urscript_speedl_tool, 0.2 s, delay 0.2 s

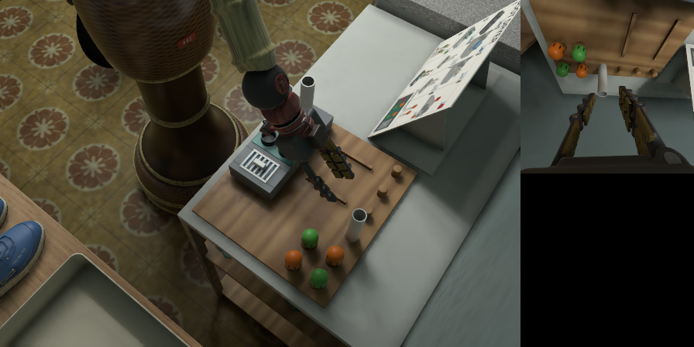R 128 863 436, 50 82 -27, 48 -1 88, 49. Camera 1067, -3 88 47, 100 3 0

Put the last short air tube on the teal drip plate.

speedl(in_tool([-0.006, -0.008, 0.054, 0.02, -0.04, 0.02]), a=5)
rq_move(160)
